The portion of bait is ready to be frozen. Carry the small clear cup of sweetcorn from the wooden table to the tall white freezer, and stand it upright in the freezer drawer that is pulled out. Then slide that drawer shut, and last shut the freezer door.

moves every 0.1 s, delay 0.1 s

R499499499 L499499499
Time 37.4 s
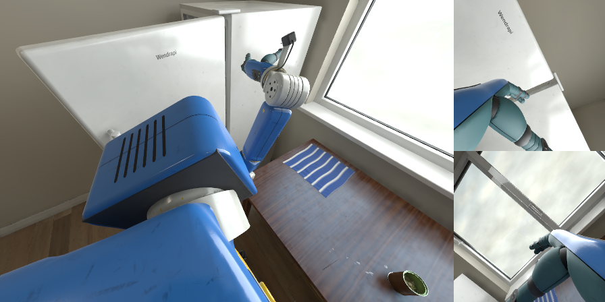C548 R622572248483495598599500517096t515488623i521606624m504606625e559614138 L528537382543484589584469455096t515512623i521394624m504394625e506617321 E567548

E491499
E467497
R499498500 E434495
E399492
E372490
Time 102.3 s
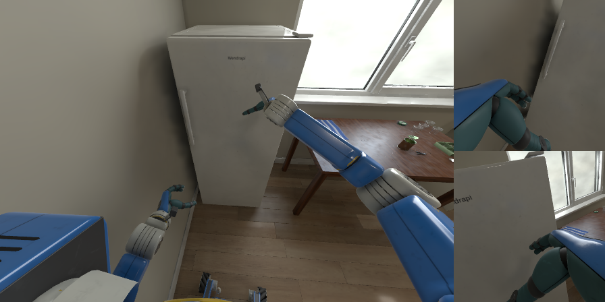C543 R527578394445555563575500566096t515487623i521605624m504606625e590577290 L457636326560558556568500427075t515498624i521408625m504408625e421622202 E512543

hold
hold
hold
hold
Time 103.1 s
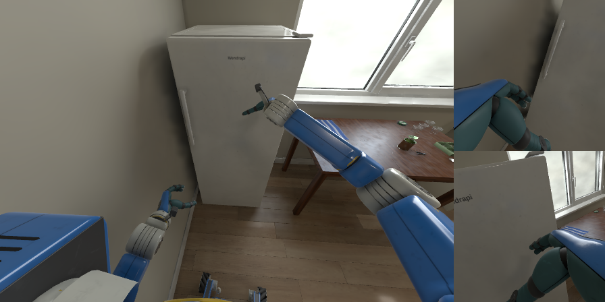C543 R527578394445555563575500566096t515487623i521605624m504606625e590577290 L457636326560558556568500427075t515498624i521408625m504408625e421622201 E512543

hold
hold
hold
hold
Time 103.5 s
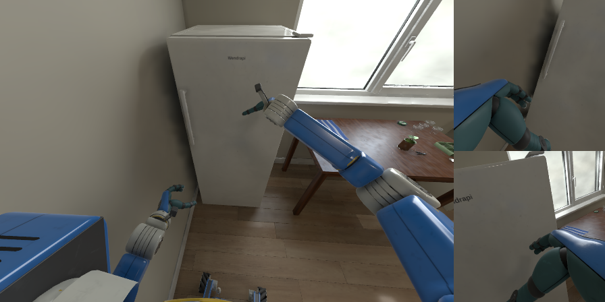C543 R527578394445555563575500566096t515487623i521605624m504606625e590577290 L457636326560558556568500427075t515498624i521408625m504408625e421622202 E512543

hold
hold
hold
hold
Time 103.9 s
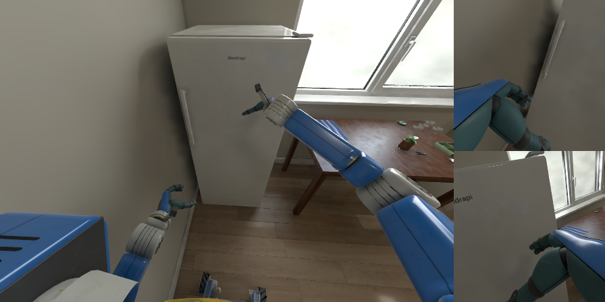C543 R527578394445555563575500566096t515487623i521605624m504606625e590577290 L457636326560558556568500427075t515498624i521408625m504408625e421622201 E512543

hold
hold
hold
hold
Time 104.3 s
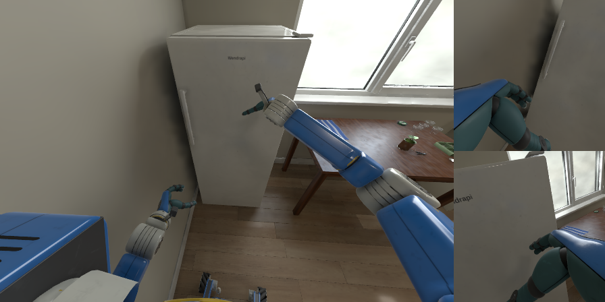C543 R527578394445555563575500566096t515487623i521605624m504606625e590577290 L457636326560558556568500427075t515498624i521408625m504408625e421622201 E512543

hold
hold
hold
hold
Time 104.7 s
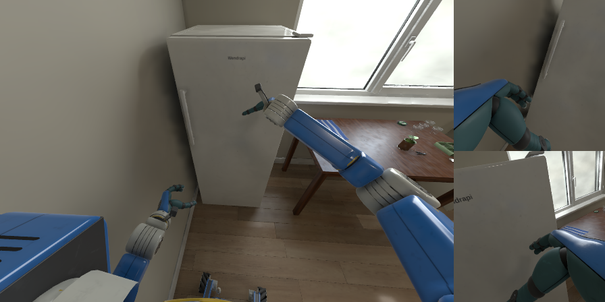C543 R527578394445555563575500566096t515487623i521605624m504606625e590577290 L457636326560558556568500427075t515498624i521408625m504408625e421622201 E512543

done
